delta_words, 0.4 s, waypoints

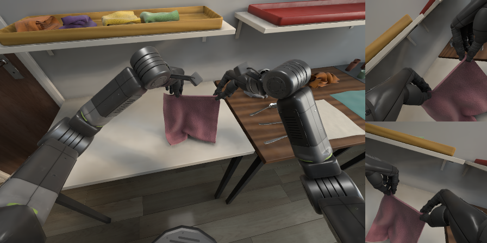R 123 328 426, -43 89 16, -8 -22 97, 0, tips 17 38 126, 23 51 126, 9 51 127, -12 47 122, -28 49 109. L -21 332 447, 4 98 21, -29 22 -93, 0, tips 14 -41 125, 20 -52 126, 5 -51 126, -12 -47 122, -28 -49 110. Base. Head 8 42. Camera 542, -1 74 68, 100 1 0

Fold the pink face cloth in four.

R right 5 down 25 away 30 tipnear 1 open 1t502535483i496482492m497488494r500500500l500500500 L right 5 down 20 away 30 tipaway 0t505467484i499520491m500509495r500500500l500500500 B500500500 E501500
